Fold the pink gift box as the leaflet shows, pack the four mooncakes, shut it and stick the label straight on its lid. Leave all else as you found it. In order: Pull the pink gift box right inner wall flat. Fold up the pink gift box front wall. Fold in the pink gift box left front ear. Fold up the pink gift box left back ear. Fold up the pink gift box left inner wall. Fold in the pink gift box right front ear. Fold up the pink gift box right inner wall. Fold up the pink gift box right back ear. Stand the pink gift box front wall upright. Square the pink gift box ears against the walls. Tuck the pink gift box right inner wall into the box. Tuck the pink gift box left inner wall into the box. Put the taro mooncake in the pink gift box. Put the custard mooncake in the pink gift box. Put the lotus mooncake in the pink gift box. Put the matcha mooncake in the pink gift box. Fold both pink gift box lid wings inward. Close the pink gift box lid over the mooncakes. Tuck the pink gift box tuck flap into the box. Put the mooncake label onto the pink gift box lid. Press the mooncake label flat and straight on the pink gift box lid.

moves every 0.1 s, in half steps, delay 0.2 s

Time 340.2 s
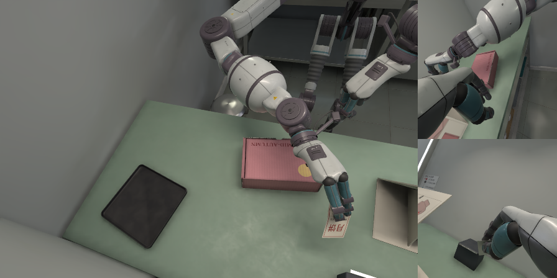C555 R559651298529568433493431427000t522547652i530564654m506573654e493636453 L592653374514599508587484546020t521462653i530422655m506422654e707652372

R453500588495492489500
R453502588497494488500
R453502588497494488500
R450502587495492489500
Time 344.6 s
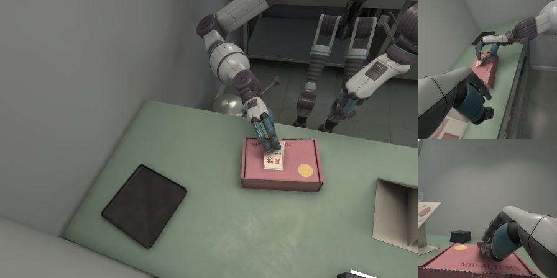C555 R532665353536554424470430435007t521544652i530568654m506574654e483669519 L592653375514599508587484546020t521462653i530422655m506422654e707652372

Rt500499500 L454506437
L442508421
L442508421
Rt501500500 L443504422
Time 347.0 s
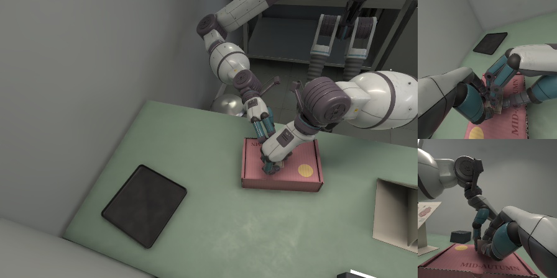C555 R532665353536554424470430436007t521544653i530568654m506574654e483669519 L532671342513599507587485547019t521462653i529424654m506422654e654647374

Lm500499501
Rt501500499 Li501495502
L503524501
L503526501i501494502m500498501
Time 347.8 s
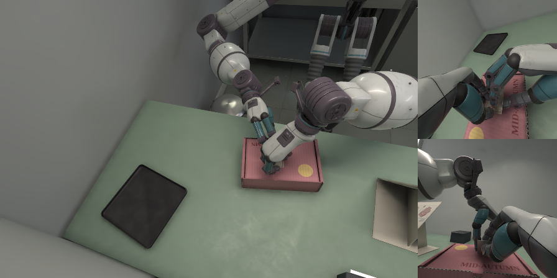C555 R532665353536554424471429436008t521543652i530568654m506574654e484669518 L532671342512599507587486547018t521462653i530425653m506423654e655647374

R498496532t501492501 Li501491503
R500494535t503496500 Li500489503
R498494534t502500500 Li500488503
R496496531t500502500i500501500 Li500487503m500497502
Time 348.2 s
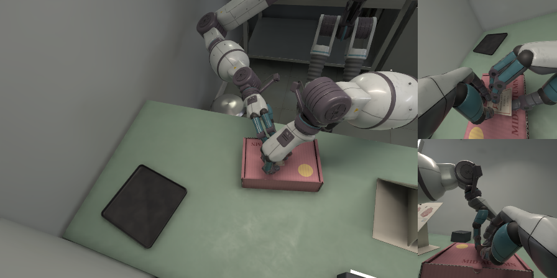C555 R532665358536554424471429436027t521533653i530580655m506580655e483669522 L532671342512599507587486546018t521462653i530426654m506423654e655647374

R481480530t499503500
R469462530501498502500 Li500486503
R469466519502496503500 L502524499
R477480505506494506500 L502520499i500485503m500497502
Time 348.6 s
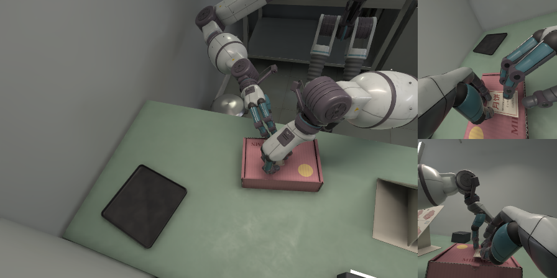C555 R531662364536554424470429436026t522534653i530580655m506581655e482665530 L532671342512599507588486546018t521462653i530425654m506422654e655647374

R481494495507492507500 L501516497
R482494494505492509500 L500512496i501486502
R483494499505492509500 L498510497501500497500i501486502
R483492499505494509500 L499506498
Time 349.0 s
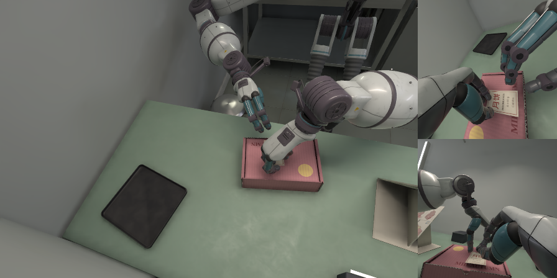C555 R526657367536558427477430432025t521535653i530581655m506581655e477652533 L532670342513599507588485546020t521462653i530422655m506421655e655647374

R483492499507494507500 L499502498m500499500
R486494497507492507500 L499500498i500491502
R483490499505492509500 L499496498i500494501m500502499
R484494501504494507500 L499496498i500498500m500502499
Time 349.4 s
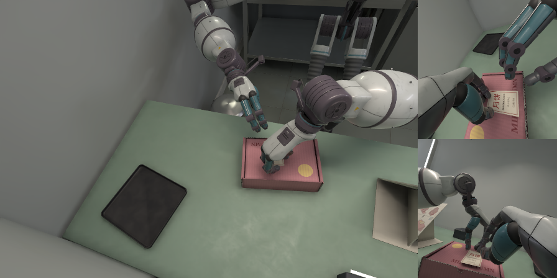C555 R523655367536563431484432429025t521535653i530581655m506581655e473640532 L532670342513599507588485546025t521462653i530415656m506420656e655647374

R488494500506494506500 L499496498500498500500i500502500
R493496500505494504500 L500498500500496500500i500508499
R492496498503496505500 L500498500502494499500i500509499
R490500499503498505500 L500500500502494499500
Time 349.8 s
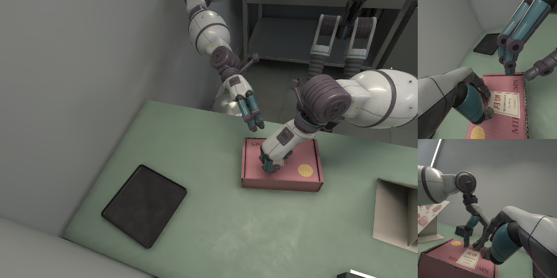C555 R520654367536567435491433426025t521535653i530581655m506581655e471630531 L532669342513599507587485547025t521463653i530413656m506422655e654646374

R493498500503496505500 L498498501500494500500i500503499
R494496499503494505500 L500500500499494498500
R496496498503496505500 L500500500
R492498498503496505500 L500500500500496500500
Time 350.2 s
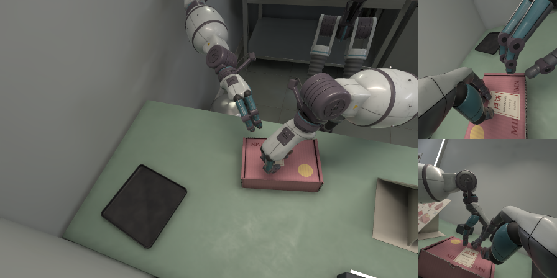C555 R518654367535570437495435425025t521535653i530581655m506581655e470623530 L532668342514599508585484550021t521463653i530421655m506422655e654646374

R490500499 L498500501500494500500
R492496498502496503500 L498500501500494500500
R496500498505496504500 L498500501500494500500
R495496496503496505500 L500500500500494500500
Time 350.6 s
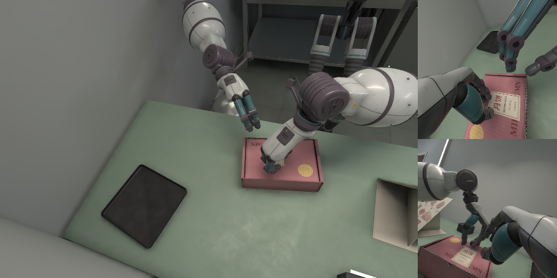C555 R516653367535572439499436424025t521535653i530581655m506581655e469615528 L532668342514599509583484554021t521463653i530421655m506422655e653646374

R490496499503496505500
R488498500503496505500 L500500500502496499500
R492496498503496505500 L498498501502494499500
R496500498505496504500 L498498501500494500500
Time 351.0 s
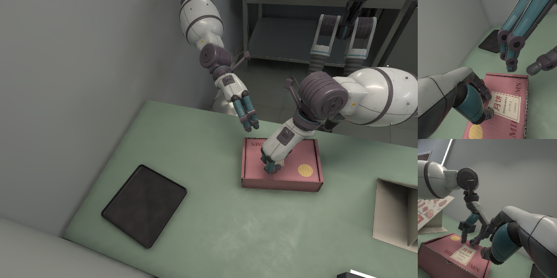C555 R515652366534574442503437422025t521535653i530581655m506581655e469606526 L532668342513599510581483556021t521463653i530421655m506422655e653646374

R492496498505496504500 L498500501500494500500
R487494498504496507500 L500500500500494500500
R485492498506494510500e508444483 L498498501499490498500
R479492496507492512500e509448480 L498498501501488497500
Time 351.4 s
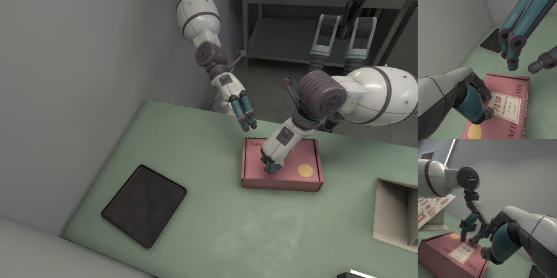C555 R513652366533576445508439421025t521535653i530581655m506581655e470597523 L531668342513599511578483560021t521463653i530421655m506422655e652645375

R478490495508490514500e508456483 L497498502502486499500
R478494495508490514500e507468484 L497500499502484499500
R479494496508490514500e507472484 L497498499500484500500
R478490495508488514500e506476482 L499498498499486498500
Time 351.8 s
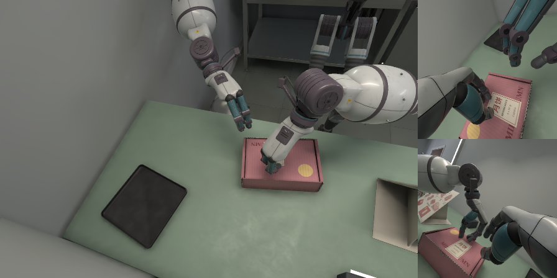C555 R509650366530581450518444419025t521535653i530581655m506581655e472587520 L531668343513598513572482567021t521463653i530421655m506422655e651645375

R465486493515482521500e510464470 L500512500501490497500
R450482491522474531500e515452456 L500526500
R455486492517480527500 L500536500
R478494495508490514500 L500530500e507510500
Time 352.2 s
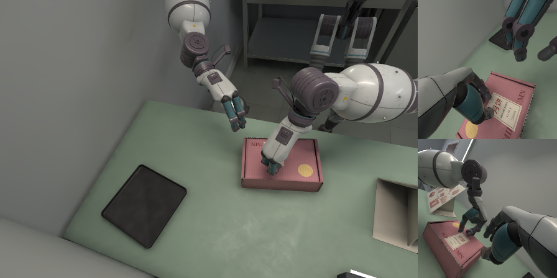C555 R502648366523589460534454418025t521535653i530581655m506581655e473582516 L531669343513598514566481573021t521463653i530421655m506422655e650645375

L503528501
Li499496502m500498501
L502512503i499495502
L502494508m500498501
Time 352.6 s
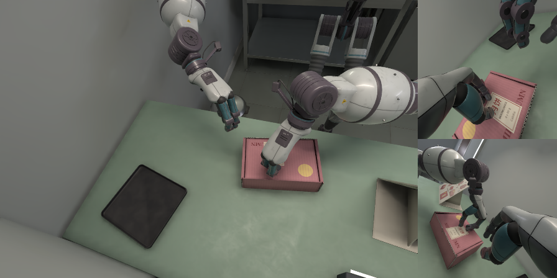C555 R498647366517593467543462418025t521535653i530581655m506581655e475577511 L530671343511598513566483573018t521463653i530425653m506423654e650646375

L506486525i500495502
L507480545i500496501
L505496542i501500500
L503518520i501502499
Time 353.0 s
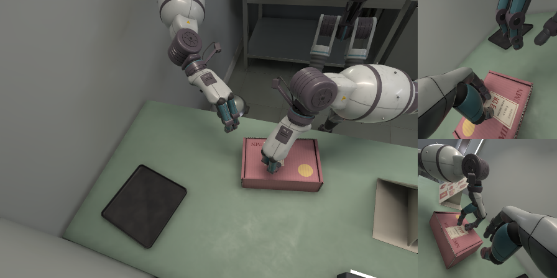C555 R497648365517593467543463418025t521535653i530581655m506581655e475577511 L531669346513598514566481573021t521462653i529420655m506421655e651646375

L501534502
L498532497
L500530500
hold
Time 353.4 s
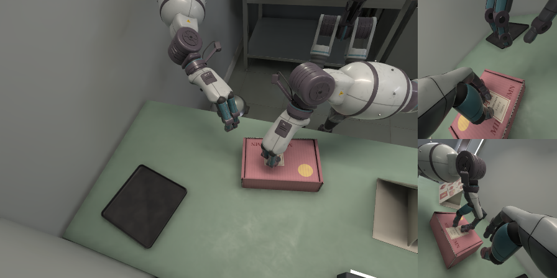C555 R497647365517593467543462418025t521535653i530581655m506581655e475577511 L531670350512598514566482573020t521462653i530423654m506422655e652648376

L503512505i500496502
R498502497 L502494508m500497501e501490497
L504484526i499496502e502490496
L506480548e503496498
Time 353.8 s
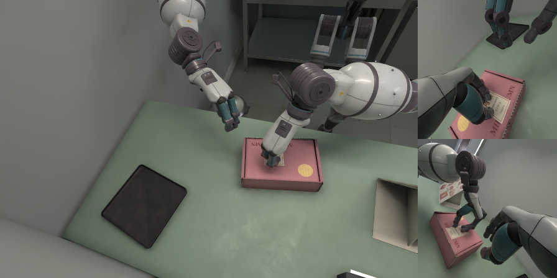C555 R498647365517593467543462418025t521535653i530581655m506581655e475577511 L531671350512598513566482573019t521462653i530424654m506423654e652649376

L506496544i500501500m500501500
L503518520
L501534502i501502499
L499534498i500501499
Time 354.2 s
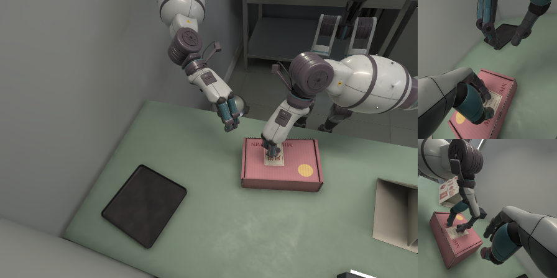C555 R497647365517593467543462418025t521535653i530581655m506581655e475577511 L533669357513598514566481573021t521462653i530421655m506421655e653648375

L500532500
Li500497501
L503512505i500495502m500497501
L504490507
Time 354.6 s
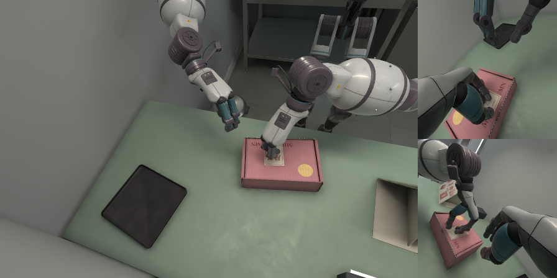C555 R498647365517593467543462418025t521535653i530581655m506581655e475577511 L532671357511598513566483573017t521462653i530425653m506424654e653650376

L509460506i500495502m500497501
L517428504500502500500m500500501e510450482
L550424505497500502500i500501500m500501500e551440469
L589444507495500503500i500502499e590464466
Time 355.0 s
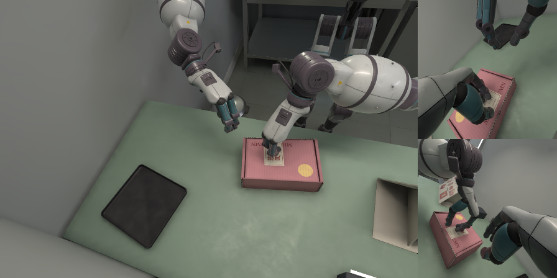C555 R497648365518593467543463418025t521535653i530581655m506581655e475577511 L533666358512598514566481573022t521462653i530420655m506421655e653649375

L613466508496500505500e609498475
L616472506495500508500e613512485
L615474507494500506500e611510490
L614476510495500503500
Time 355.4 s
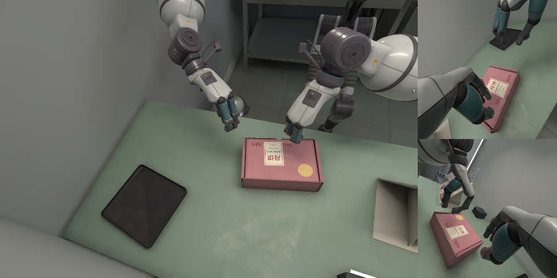C555 R497647365517593467543462418025t521535653i530581655m506581655e475577511 L551655359509599510567487573020t521462653i530422655m506422655e668642370

L615476512495500503500
L612476511496500505500
L579484506
L533494501
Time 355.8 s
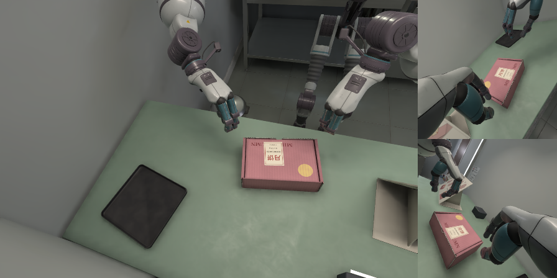C555 R497647365518593467543462418025t521535653i530581655m506581655e475577511 L574650361504600504567494574020t521462653i530422654m506422655e692644368

L503502501
hold
hold
hold
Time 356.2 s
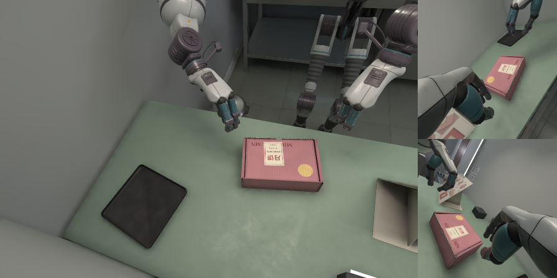C555 R497647365517593467543462418025t521535653i530581655m506581655e475577511 L582649362503600504567495574020t521462653i530422654m506422655e701645369

L504498500
R503498501 L504498500
R503500501
hold
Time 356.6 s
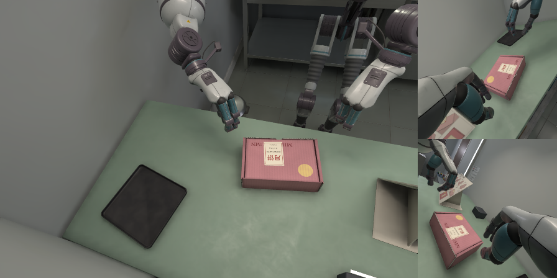C555 R498647365517593467543462418025t521535653i530581655m506581655e475577511 L582648362504600504567494574020t521462653i530422654m506422655e701645369

hold
hold
L458512500502494499500
L418522501505488497500e414494494
L393530502507484493500
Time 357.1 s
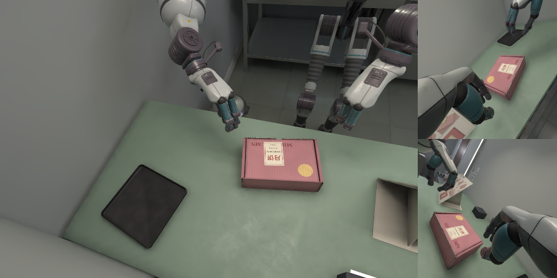C555 R498647365517593467543462418025t521535653i530581655m506581655e475577511 L582648362504600504567494574020t521462653i530422654m506422655e701645369

L394528499507484493500
L398530502506484494500
L400528501507484496500e399488508
L401530502507484496500e411458503
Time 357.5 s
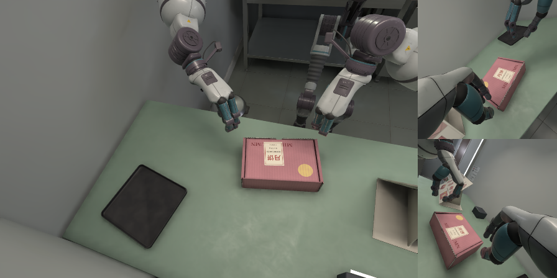C555 R497647365517593467543463418025t521535653i530581655m506581655e475576511 L563653362507599510559488580020t521462653i530422654m506422655e681644369

L402534501505486497500e425436499
L412548502502490499500e438460505
L429562503e447500514
L459556502
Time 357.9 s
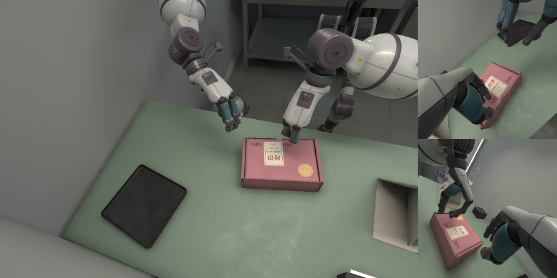C555 R498647365517593467543463418025t521535653i530581655m506581655e475576511 L543660363510598516549481585020t521462653i530422654m506422655e662637370

L486540499
L500530500
L503528501
L502526503
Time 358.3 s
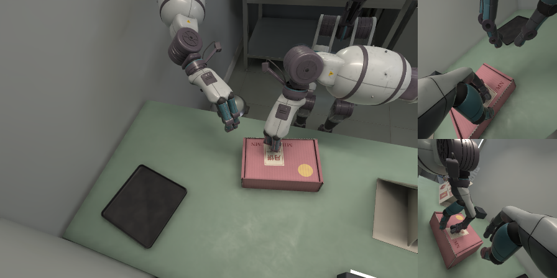C555 R497647365517593467543462418025t521535653i530581655m506581655e475576511 L533669363510598517548480586020t521462653i530422654m506422655e654638372

L502520503
L502502503i500498501
Rt500498500i500502500m500502500 L504480502t500502500i500495501m500496500
Rt500495500i500505500m500505500 L509446504t500506500i500491501m500493500e500468493
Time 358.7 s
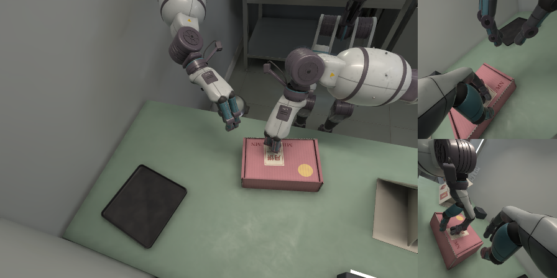C555 R498647365517593467543462418025t521535653i530581655m506581655e475577511 L533671363508599515548483586019t521462653i530423654m506422654e655639372

Rt500492500i500508500m500508500 L522420505500502500500t500509500i500491500m500491500e513456487
Rt500490500i500510500m500510500 L558426511497504502500t500511500i500491500m500490500
Rt500489500i500511500m500511500 L596448519495508503500t500511500i500491500m500490500
Rt500490500i500509500m500509500 L614462521493508504500t500511500i500490500m500490500
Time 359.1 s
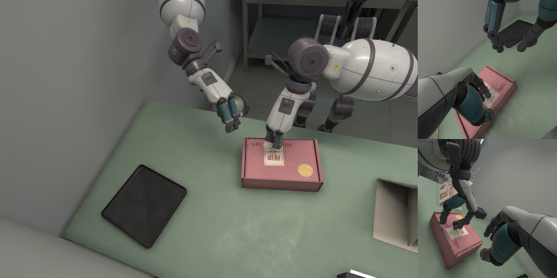C555 R498647365518593467543462418035t521530653i530586655m506586655e475577511 L535662364508598516548482586032t521468653i530414655m506415654e656634371

L616468520493508504500m500493500e610498484
L614472522495510503500e609496490
L613470524495510503500e612496495
L613472524495510503500
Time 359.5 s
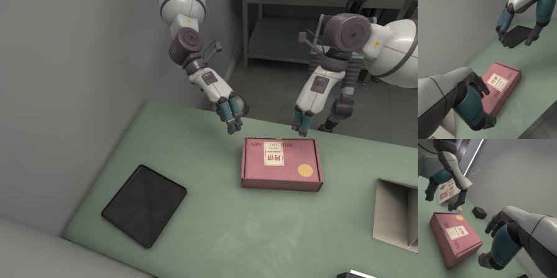C555 R498647365517593467543462418059t521518653i530597655m506598655e475577511 L556653367505599510553489584057t521481653i530403655m506403654e676633367

L607472521495508503500
L571484513497506499500
L528494504
hold
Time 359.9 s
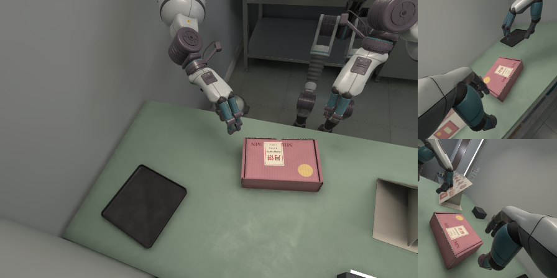C555 R498647365518593467543462418060t521518653i530598655m506598655e475577511 L579646372502600504559495580060t521482653i530402655m506402654e700633366

hold
hold
hold
hold
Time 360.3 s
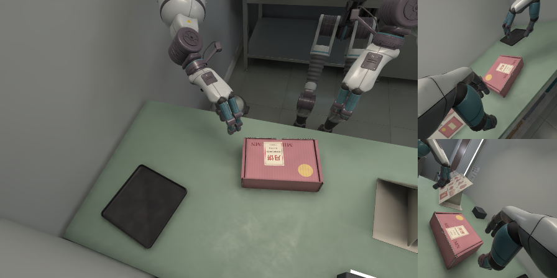C555 R498647365517593467543462418060t521518653i530598655m506598655e475577511 L582646372503600504560495580060t521482653i530402655m506402654e703633367

R500500500
hold
hold
hold
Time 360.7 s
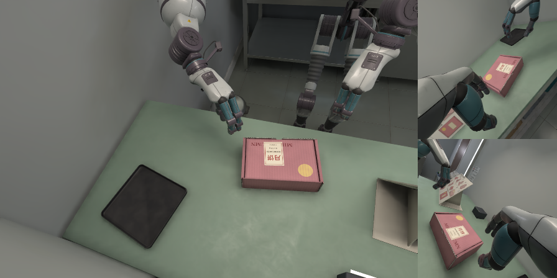C555 R498647365517593467543462418060t521518653i530598655m506598655e475577511 L583646372503600504560495580060t521482653i530402655m506402654e703633367

hold
hold
hold
hold
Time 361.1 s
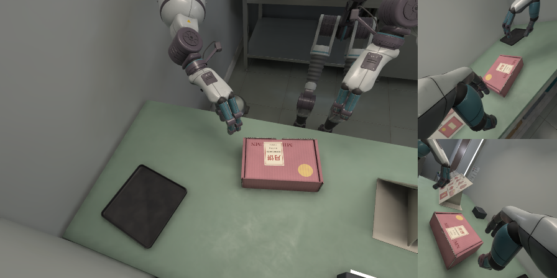C555 R498647365517593467543462418060t521518653i530598655m506598655e475577511 L583646372503600504560495580060t521482653i530402655m506402654e703633367

hold
hold
hold
hold
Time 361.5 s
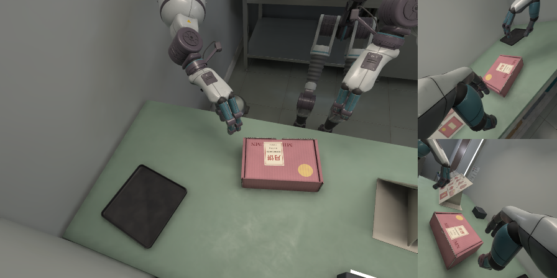C555 R498647365517593467543462418060t521518653i530598655m506598655e475577511 L583646372503600504560495580060t521482653i530402655m506402654e703633367

done
